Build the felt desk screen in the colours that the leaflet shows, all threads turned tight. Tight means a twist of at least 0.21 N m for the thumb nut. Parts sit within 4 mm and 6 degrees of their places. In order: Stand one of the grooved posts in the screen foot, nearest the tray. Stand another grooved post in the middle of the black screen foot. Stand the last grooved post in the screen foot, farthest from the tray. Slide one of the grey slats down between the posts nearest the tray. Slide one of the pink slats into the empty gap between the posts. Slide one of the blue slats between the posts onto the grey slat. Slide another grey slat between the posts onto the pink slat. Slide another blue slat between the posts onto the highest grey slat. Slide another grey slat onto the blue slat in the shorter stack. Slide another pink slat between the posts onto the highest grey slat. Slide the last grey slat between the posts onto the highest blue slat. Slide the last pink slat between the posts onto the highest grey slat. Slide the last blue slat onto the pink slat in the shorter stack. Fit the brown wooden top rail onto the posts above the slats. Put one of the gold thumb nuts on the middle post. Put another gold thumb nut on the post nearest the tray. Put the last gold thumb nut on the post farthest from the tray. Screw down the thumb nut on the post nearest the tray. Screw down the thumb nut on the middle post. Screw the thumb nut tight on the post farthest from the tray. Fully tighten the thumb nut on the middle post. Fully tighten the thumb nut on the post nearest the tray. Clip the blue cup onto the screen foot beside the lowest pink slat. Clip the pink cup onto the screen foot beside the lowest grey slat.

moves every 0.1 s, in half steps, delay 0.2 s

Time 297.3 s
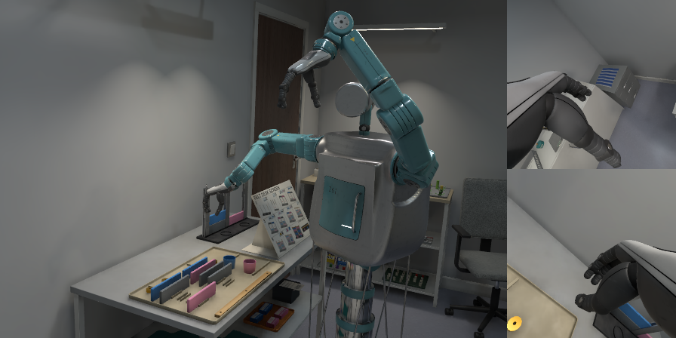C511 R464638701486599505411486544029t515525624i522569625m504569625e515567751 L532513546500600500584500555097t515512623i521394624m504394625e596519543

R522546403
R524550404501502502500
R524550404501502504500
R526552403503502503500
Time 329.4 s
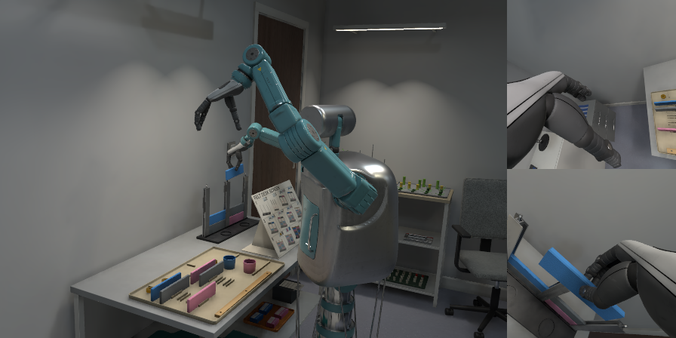C511 R481606812504600507410501543004t517539622i523558624m505557622e567579780 L477533583500600500599500516097t515512623i521394624m504394625e533538550

R507508579504500499500
R498514551
R492520526
R493514510
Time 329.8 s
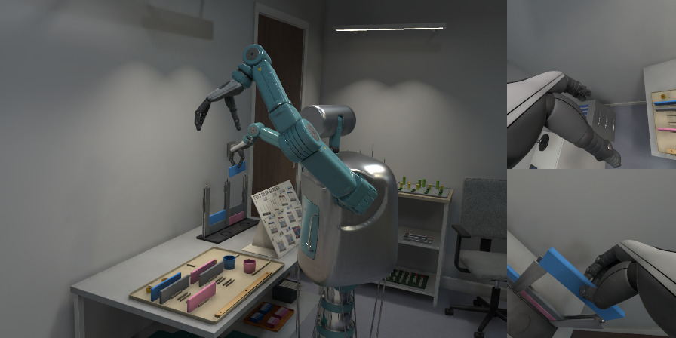C511 R483608832505600508409501542004t517539622i523558624m505557622e559579780 L477533583500600500599500516097t515512623i521394624m504394625e533538550

hold
hold
hold
R501506499500502503500
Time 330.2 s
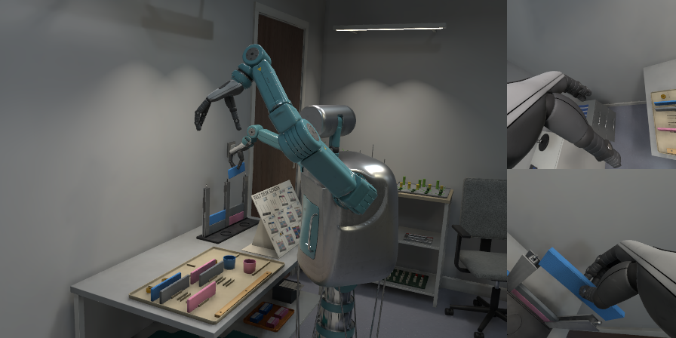C511 R482610833505599509409501543004t517539622i523558624m505557622e558579780 L477533583500600500599500516097t515512623i521394624m504394625e533538550

R501512499501504504500
R503516500502506507500
R503520500502506507500
R503524500
